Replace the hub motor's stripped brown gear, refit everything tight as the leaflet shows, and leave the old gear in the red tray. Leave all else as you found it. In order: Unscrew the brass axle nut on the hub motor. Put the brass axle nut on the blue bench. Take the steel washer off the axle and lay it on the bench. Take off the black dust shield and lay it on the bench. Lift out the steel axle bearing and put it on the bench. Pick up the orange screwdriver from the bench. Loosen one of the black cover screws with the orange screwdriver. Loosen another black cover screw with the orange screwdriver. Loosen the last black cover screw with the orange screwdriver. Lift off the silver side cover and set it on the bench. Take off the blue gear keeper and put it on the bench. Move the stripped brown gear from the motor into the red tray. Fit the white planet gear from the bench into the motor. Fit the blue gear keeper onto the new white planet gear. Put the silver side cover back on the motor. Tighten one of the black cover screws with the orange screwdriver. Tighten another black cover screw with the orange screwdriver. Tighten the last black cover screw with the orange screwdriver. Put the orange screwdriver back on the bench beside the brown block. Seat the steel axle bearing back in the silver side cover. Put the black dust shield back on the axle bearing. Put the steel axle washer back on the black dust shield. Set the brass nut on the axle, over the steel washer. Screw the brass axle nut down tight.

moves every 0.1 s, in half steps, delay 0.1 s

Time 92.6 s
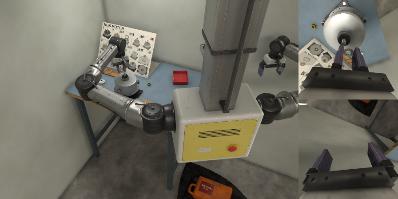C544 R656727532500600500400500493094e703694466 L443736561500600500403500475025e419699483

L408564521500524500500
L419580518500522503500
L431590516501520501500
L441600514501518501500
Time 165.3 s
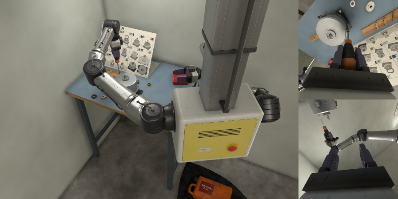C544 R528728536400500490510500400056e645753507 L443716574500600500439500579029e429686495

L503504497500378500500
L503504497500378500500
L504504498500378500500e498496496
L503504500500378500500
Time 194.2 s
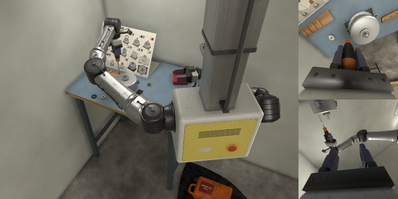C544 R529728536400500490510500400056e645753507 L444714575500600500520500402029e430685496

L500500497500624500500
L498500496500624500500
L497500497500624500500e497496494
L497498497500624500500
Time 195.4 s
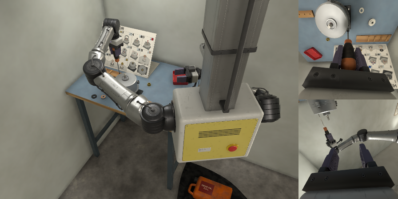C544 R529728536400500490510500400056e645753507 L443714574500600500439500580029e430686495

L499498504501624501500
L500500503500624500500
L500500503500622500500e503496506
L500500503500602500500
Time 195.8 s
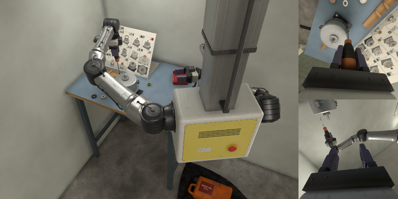C544 R529728536400500490510500400056e645753507 L443714575500600500523500597029e430686496

L500498503501578501500
L501506501500544500500
L501512501500510500500
L501510499500456500500
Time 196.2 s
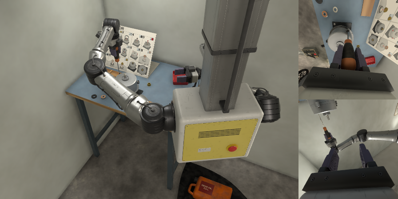C544 R529728536400500490510500400056e645753507 L443715575500600500556500583029e430686496

L500504497500408500500e497500497
L498504496500384500500
L498504496500378500500
L501504496500378500500e495500493
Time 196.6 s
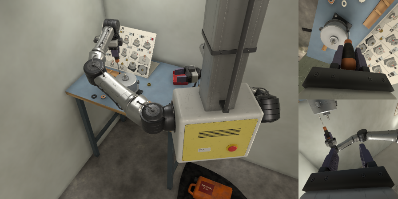C544 R528728536400500490510500400056e645753507 L443715575500600500486500599029e430687496

L501504496500378500500
L501506496500378500500
L503506497500378500500e497500494
L503506497500378500500
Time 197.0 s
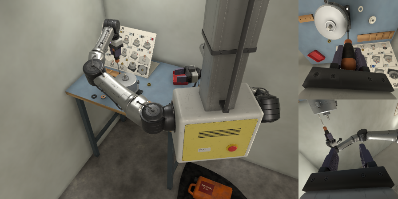C544 R528728536400500490510500400056e645753507 L443715574500600500415500553029e429686495

L501506499501378499500
L503506500501378499500
L503506500500378500500e498498496
L504506501500378500500
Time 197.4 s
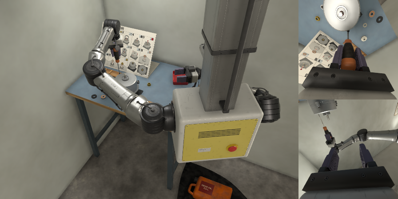C544 R528728536400500490510500400056e645753507 L444715574500600500405500470029e429686495

L503506500500378500500
L501506501500378500500
L501506501500378500500e500498497
L501506501500378500500
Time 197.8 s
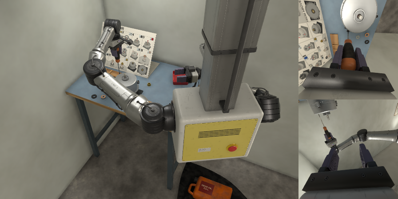C544 R528728536400500490510500400056e645753507 L444715574500600500461500408029e430686496

L500506503500378500500
L500506503500378500500
L500506503500378500500e501498501
L500506503500378500500
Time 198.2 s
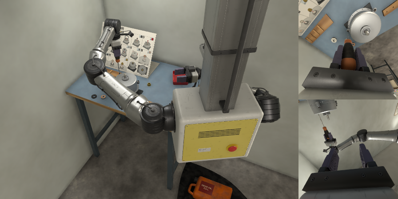C544 R528728536400500490510500400056e645753507 L444715575500600500545500411029e430686496

L499506501500386500500
L499506501500428500500
L500506500500470500500
hold
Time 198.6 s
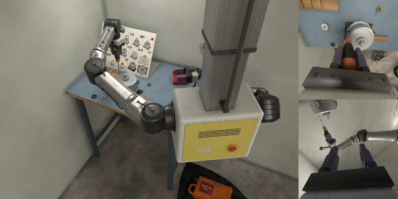C544 R528728536400500490510500400056e645753507 L444715575500600500585500447029e431686496

hold
L499498499500500500500
L499492499500510500500
L501490499500552500500
L501494499500596500500e500492500
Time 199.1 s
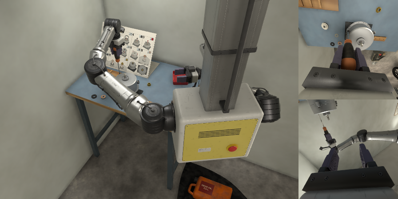C544 R529728536400500490510500400056e645753507 L444714575500600500581500441029e431685496

L503500497500620500500
L501500496500624500500
L500500494500624500500
L498500496500624500500e497498500
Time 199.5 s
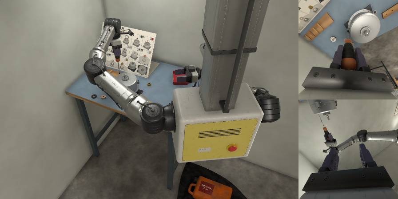C544 R529728536400500490510500400056e645753507 L445714574500600500509500400029e430686496

L497500497500624500500
L499498499500622500500
L497500497500622500500e499500501
L496498499500624500500
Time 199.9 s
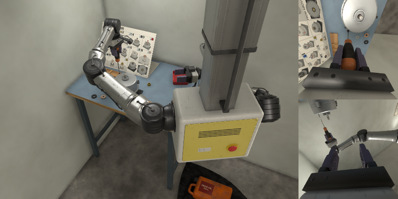C544 R529728536400500490510500400056e645753507 L444714574500600500428500431029e429686495

L496498499500624500500
L497500500500624500500e500498500
L497500500500624500500
L496500502501616501500
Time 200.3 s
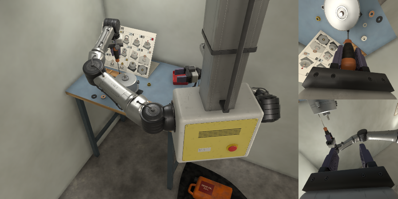C544 R529728536400500490510500400056e645753507 L443714574500600500401500513029e429686495

L496500502501578501500
L499500501500534500500
L500506500500510500500
L501512501500496500500
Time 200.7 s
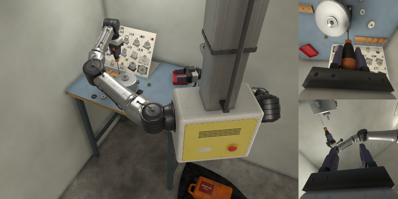C544 R529728536400500490510500400056e645753507 L443715574500600500418500557029e429686495

L501510499500456500500e499500501
L503506500500414500500e500494500
L504506498500394500500
L504506498500390500500
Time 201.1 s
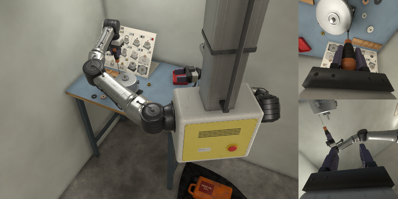C544 R528728536400500490510500400056e645753507 L443715574500600500402500521029e429686495

L504506498500388500500
L503506500500386500500
L503506500500386500500e500498500
L501506501500388500500
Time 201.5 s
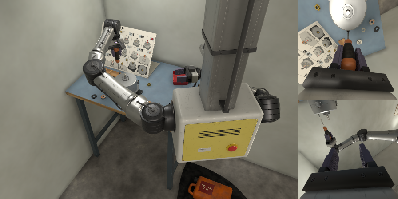C544 R528728536400500490510500400056e645753507 L444715574500600500417500444029e429686495

L501506501500388500500
L501506501500388500500
L501506501500388500500e502498504
L500506503500388500500
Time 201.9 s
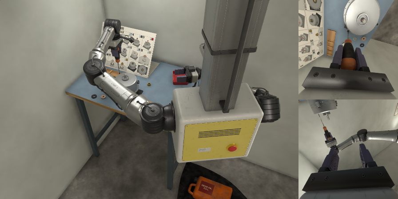C544 R528728536400500490510500400056e645753507 L444715574500600500482500402029e430686496

L500506503500388500500
L500506503500388500500e501498501
L500506503500386500500
L499506501500396500500
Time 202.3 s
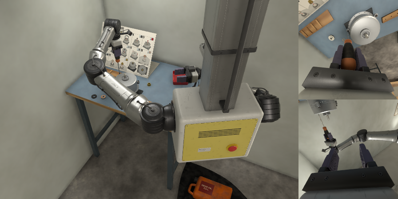C544 R528728536400500490510500400056e645753507 L444715575500600500566500425029e430685496

L500506500500434500500
L500506500500472500500
hold
hold
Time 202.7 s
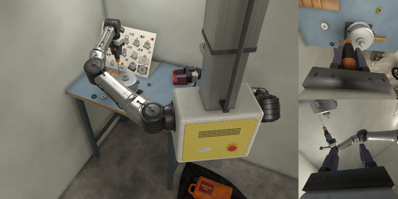C544 R528728536400500490510500400056e645753507 L444715575500600500585500448029e430686496

L500498500
L500490500
L501472499
L500460500500506500500
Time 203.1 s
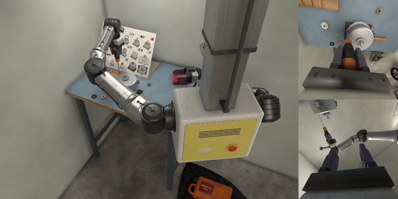C544 R529728536400500490510500400056e645753507 L444713575500600500586500448029e431685496

L501464501500536500500
L504474498500570500500e506482503
L510480495500594500500e503486500
L512482492500604500500e500490497
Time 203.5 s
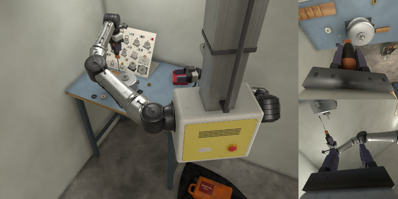C544 R529728536400500490510500400056e645753507 L445707575500600500556500417029e432681497

L514484494500608500500e500494497
L515488492500608500500e498496496
L518490492500610500500
L519490491500610500500
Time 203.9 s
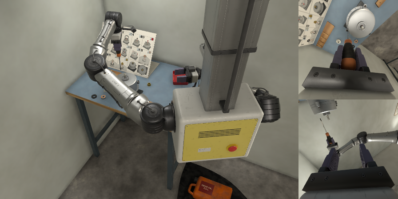C544 R529728536400500490510500400056e645753507 L448704573500600500480500402029e432681496

L521492489500608500500
L521494489500608500500e497498497
L521494489500610500500e497498497
L521494489500610500500e499494499
